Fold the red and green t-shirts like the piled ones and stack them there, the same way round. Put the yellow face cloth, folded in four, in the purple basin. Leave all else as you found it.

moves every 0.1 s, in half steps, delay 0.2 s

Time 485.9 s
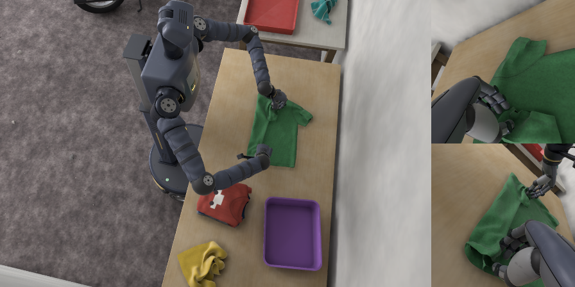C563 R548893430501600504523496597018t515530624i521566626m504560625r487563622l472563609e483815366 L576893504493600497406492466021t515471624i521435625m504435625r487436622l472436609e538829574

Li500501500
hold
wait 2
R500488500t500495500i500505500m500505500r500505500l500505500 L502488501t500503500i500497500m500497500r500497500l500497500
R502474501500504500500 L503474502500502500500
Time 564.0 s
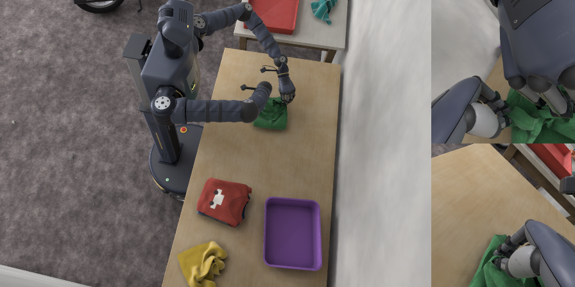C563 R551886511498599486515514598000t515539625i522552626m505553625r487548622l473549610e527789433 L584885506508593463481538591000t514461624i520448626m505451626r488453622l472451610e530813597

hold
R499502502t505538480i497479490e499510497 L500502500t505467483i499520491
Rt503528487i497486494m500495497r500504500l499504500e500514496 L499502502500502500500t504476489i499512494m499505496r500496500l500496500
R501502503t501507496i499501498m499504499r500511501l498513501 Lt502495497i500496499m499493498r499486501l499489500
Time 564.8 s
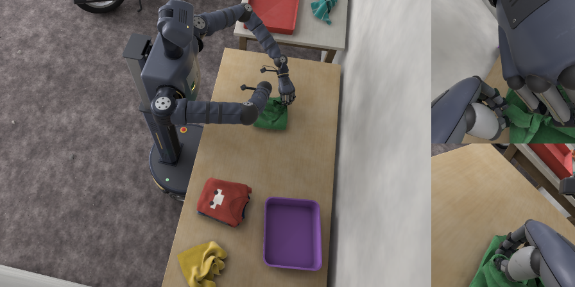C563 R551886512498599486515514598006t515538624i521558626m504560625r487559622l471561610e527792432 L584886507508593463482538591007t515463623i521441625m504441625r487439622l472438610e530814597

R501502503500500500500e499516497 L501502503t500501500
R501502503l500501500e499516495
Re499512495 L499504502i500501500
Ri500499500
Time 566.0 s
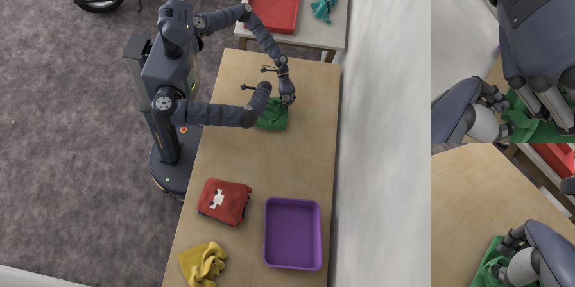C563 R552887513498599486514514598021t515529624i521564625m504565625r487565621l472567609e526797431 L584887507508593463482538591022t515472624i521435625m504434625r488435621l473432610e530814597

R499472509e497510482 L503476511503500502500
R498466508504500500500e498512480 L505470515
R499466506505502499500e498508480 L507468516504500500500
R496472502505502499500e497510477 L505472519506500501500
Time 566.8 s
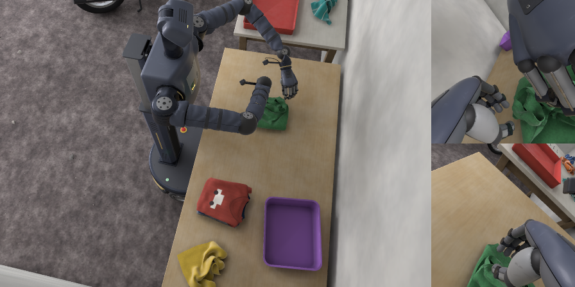C563 R551877515498600491516509598021t515529624i521564625m504565625r487565621l472567609e526800425 L586878513506595468481533593022t515472624i521435625m504434625r488435621l473432610e530806600

R504488477501516498500e431674483 L506484510
R507492460500522500500e438622487 L506484510504500500500
R491488472501520498500e441596502 L506482513504500500500
R482484480501518498500e431598522 L505482515504500500500
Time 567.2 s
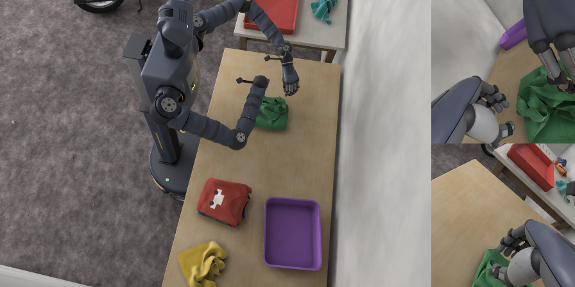C563 R548873514499600495522506597021t515529624i521564625m504565625r487565621l472567609e517826420 L587874516505596471481530594022t515472624i521435625m504434625r488435621l473432610e530802601

R477486480503520499500e422598533 L507482516504500500500
R475488476503524499500e418586540 L506484513503500502500
R472488472501526498500e418576545 L507486511504500500500
R472488469501526498500e416564548 L507488511504500500500
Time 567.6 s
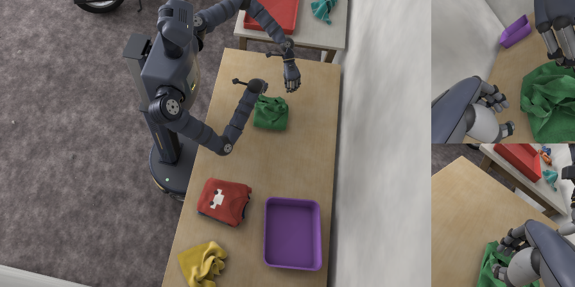C563 R544869509499600497537503593021t515529624i521564625m504565625r487565621l472567609e502847423 L589870519505596474481526595022t515472624i521435625m504434625r488435621l473432610e530799602

R468488467501528498500e416556548 L507488511503500502500
R466490464501532498500e413546549 L507488509503500502500
R463492460501534498500e415540545 L508490507504500500500
R472494465500526500500e438524531 L508492507
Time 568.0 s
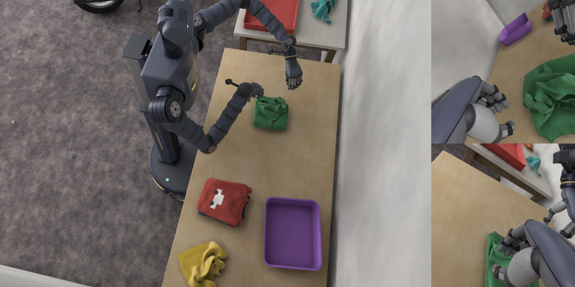C563 R539867503499600499553501585021t515529624i521564625m504565625r487565621l472567609e484862433 L590867521504597476481524595022t515472624i521435625m504434625r488435621l473432610e530797602

R486496485e472510516 L506496506
L505498503502500501500
R501500503 L502500501
hold
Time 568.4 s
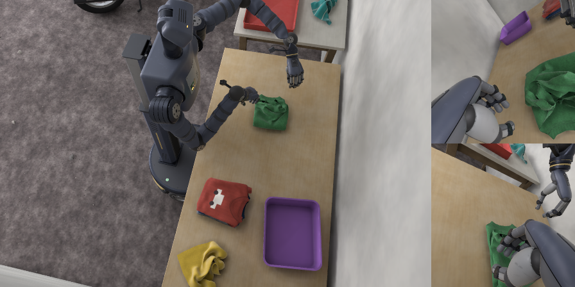C563 R533866496499600500568500573021t515529624i521564625m504565625r487565621l472567609e470868440 L591866523504598479481522596022t515472624i521435625m504434625r488435621l473432610e530796602

hold
hold
hold
hold
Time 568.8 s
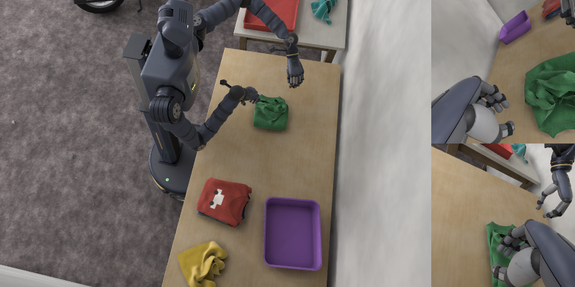C563 R533866496499600500568501574021t515529624i521564625m504565625r487565621l472567609e471868440 L591866523504598479481521596022t515472624i521435625m504434625r488435621l473432610e530795602

R500498504503498499500
R500496512505494496500
R500494516509490493500e502500489
R499494521511486493500e503500483
R499490525515484490500e501500482
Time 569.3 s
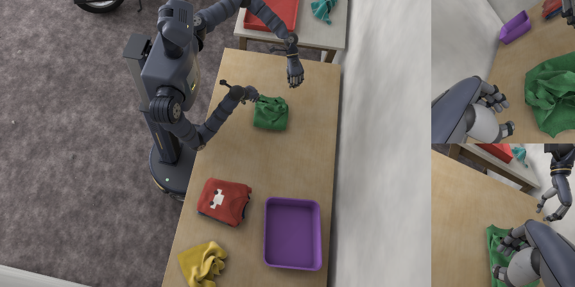C563 R533866498501600502565498576021t515529624i521564625m504565625r487565621l472567609e471868440 L592866523504598479481521596022t515472624i521435625m504434625r488435621l473432610e530795602

R497486533519482488500e502500480
R494482538521478487500e503498479
R491478539524476486500e503498476
R489474542527476486500e502498473
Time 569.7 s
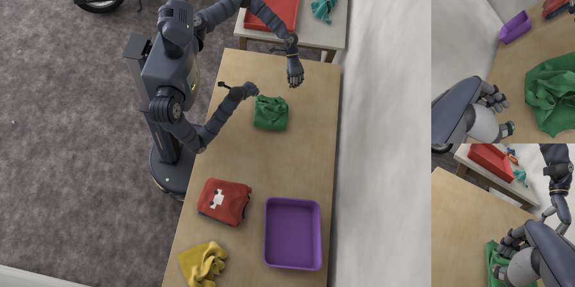C563 R533863505508599514554483582021t515529624i521564625m504565625r487565621l472567609e471868436 L592866523504598479481521596022t515472624i521435625m504434625r488435621l473432610e530795602

R485470542531476486500e502498469
R483462541538478487500e501498466
R480456537540480487500e502498464
R479450532544482489500e502496462
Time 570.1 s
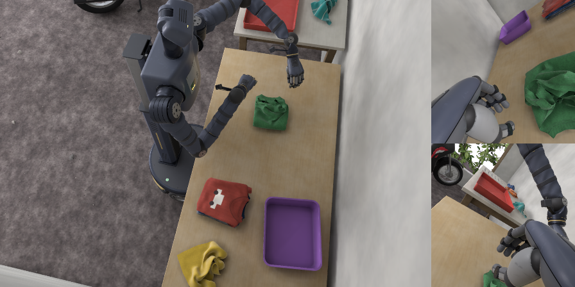C563 R531857515514592537536461585021t515529624i521564625m504565625r487565621l472567609e472867431 L592866523504598479481521596022t515472624i521435625m504434625r488435621l473432610e530795602

R480446526546484492500e503492460
R485442517549490496500e502490457
R494440506549496499500e502490457
R504438493550504502500e500490456
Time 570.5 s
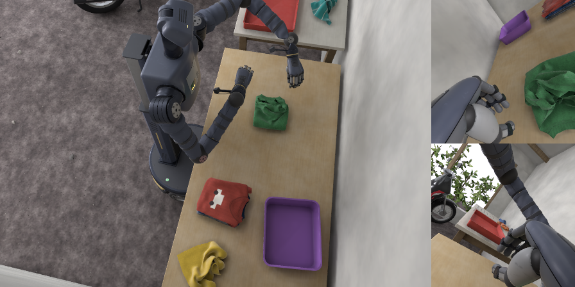C563 R527845523514574566521433571021t515529624i521564625m504565625r487565621l472567609e473866422 L592866523504598479481521596022t515472624i521435625m504434625r488435621l473432610e530795602

R517440482550510506500e501488454
R528446472547516511500e501486454
R544456461545524515500e501484454
R554464451542530520500e503482455
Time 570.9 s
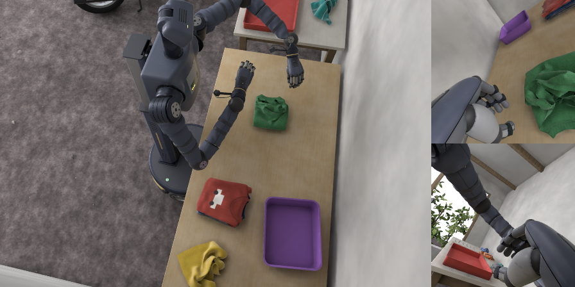C563 R529830521517546587526412541021t515529624i521564625m504565625r487565621l472567609e473863413 L592866523504598479481521596022t515472624i521435625m504434625r488435621l473432610e530795602

R565476441535536523500e505480456
R568484436529540526500e508476458
R569494434524540530500e512472460
R565506436515540534500e518470462
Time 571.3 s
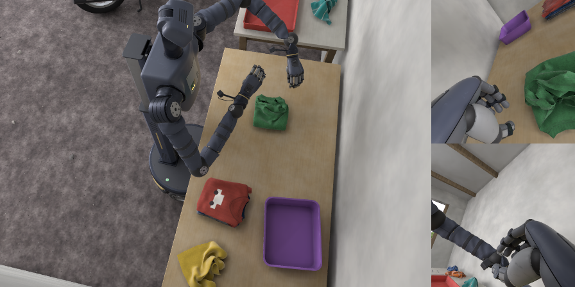C563 R540823512531525592542410511021t515529624i521564625m504565625r487565621l472567609e474859403 L592866523504598479481521596022t515472624i521435625m504434625r488435621l473432610e530795602

R554514439506538534500e522468462
R542524448498536536500e526464464
R528532456492530537500e530460469
R514540464485524538500
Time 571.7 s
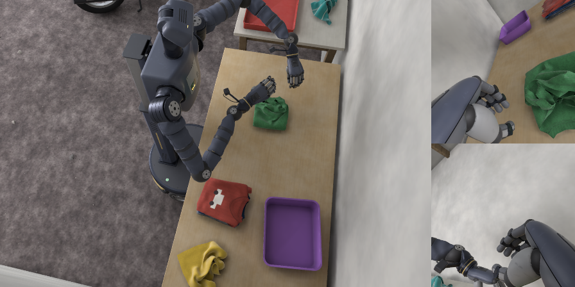C563 R554824497551524583562423485021t515529624i521564625m504565625r487565621l472567609e477853394 L592866523504598479481521596022t515472624i521435625m504434625r488435621l473432610e530795602

R500546468477520540500
R488550470470514538500e530454476
R476556470466510538500e529454475
R466556466464508537500e527456479
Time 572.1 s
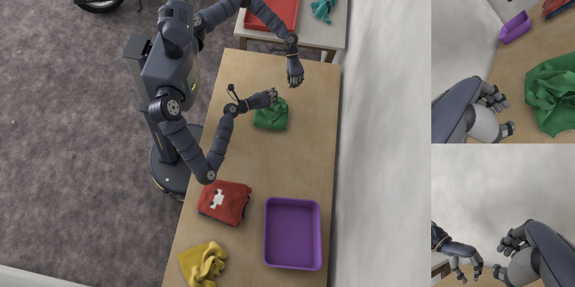C563 R558835487555551566579443479021t515529624i521564625m504565625r487565621l472567609e483845388 L592866523504598479481521596022t515472624i521435625m504434625r488435621l473432610e530795602

R459556464462504538500e523458481
R452554463460500537500e519460483
R449550461462498533500e517462487
R448544458463498532500e515466486
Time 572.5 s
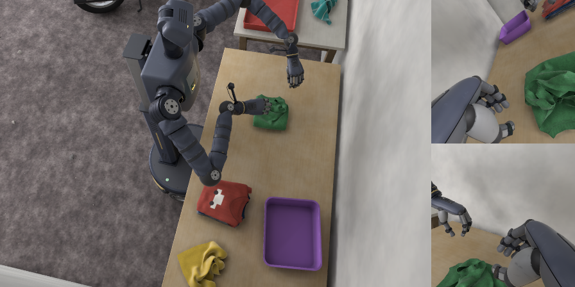C563 R549848479539580546592463488021t515529624i521564625m504565625r487565621l472567609e488835383 L592866523504598479481521596022t515472624i521435625m504434625r488435621l473432610e530795602

R449538456462496529500e513468489
R453530458466496526500e512472491
R456524460471496522500e510476492
R460518465474494520500e509478493
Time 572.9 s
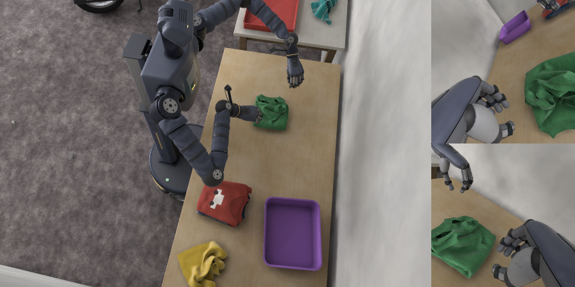C563 R537858469518596522598482497021t515529624i521564625m504565625r487565621l472567609e491828379 L592866523504598479481521596022t515472624i521435625m504434625r488435621l473432610e530795602

R466512471478494517500e508482495
R474508478483496513500e506486497
R482506483488498509500
R488504488492500505500
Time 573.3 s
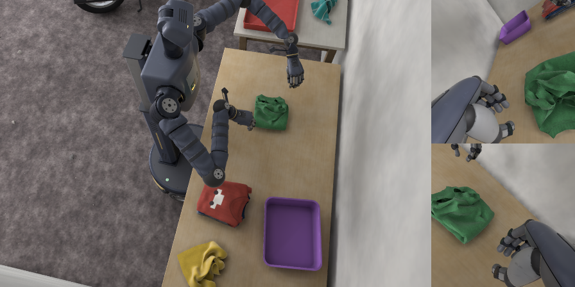C563 R528862461504600505600496503021t515529624i521564625m504565625r487565621l472567609e492824378 L592866523504598479481521596022t515472624i521435625m504434625r488435621l473432610e530795602

R494502494496500502500
hold
hold
hold
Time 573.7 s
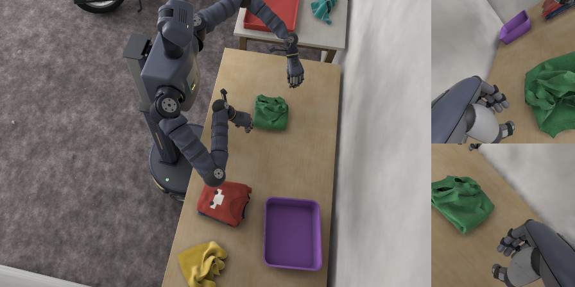C563 R526863459500600500600500503021t515529624i521564625m504565625r487565621l472567609e493822377 L592866523504598479481521596022t515472624i521435625m504434625r488435621l473432610e530795602

L501498498498500499500
L502496492497500498500
L506492482492500493500
L509486473487502490500
L511482465485502486500
L516476456481500484500
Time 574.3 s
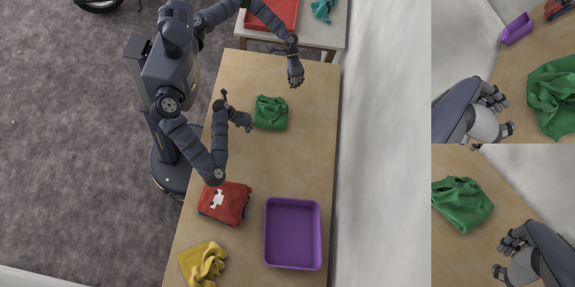C563 R526863459500600500600500503021t515529624i521564625m504565625r487565621l472567609e493822377 L592865522505597477481523595022t515472624i521435625m504434625r488435621l473432610e530796602

L519472451478498482500e504512493
L525468450475494479500e505516491
R500500500 L529464450476492477500e506520490
L532464454477488475500e503526490
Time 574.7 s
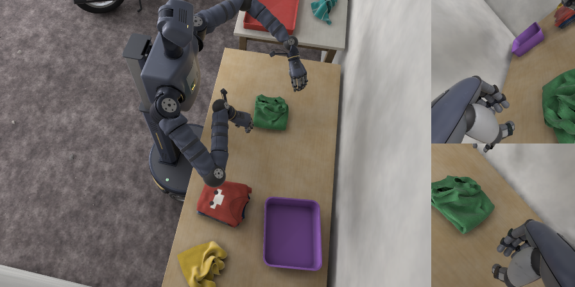C563 R526863459500600500600500503021t515529624i521564625m504565625r487565621l472567609e493822377 L596860512516592463485539591022t515472624i521435625m504434625r488435621l473432610e531799600

L537464457477484475500e501528491
L537468464481480477500e503532488
L540476472486474480500e499534490
L537484480489472484500e497540489
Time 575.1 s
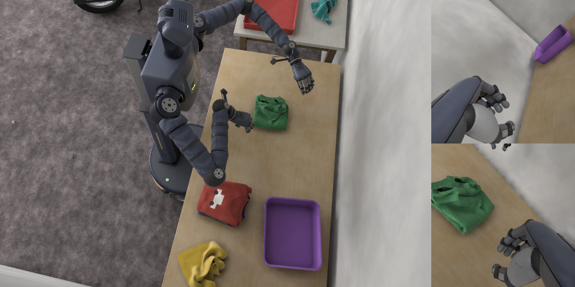C563 R526863459500600500600500503021t515529624i521564625m504565625r487565621l472567609e493822377 L604851501535579450486557581022t515472624i521435625m504434625r488434621l473432610e532804598

L534496490495472488500e495544488
L529510498503472495500
L521522503508474502500e494542487
L514534511514476508500e491542488
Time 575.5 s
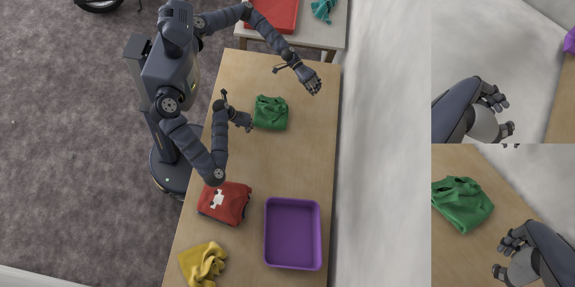C563 R526863459500600500600500503021t515529624i521564625m504565625r487565621l472567609e493822377 L613848497554570454478565573022t515472624i521435625m504434625r488434621l473432610e532812595

L507552523521478515500e487546487
L499558534525484521500e483542493
L487560539528492528500e484536495
L468562535528502531500e483534497
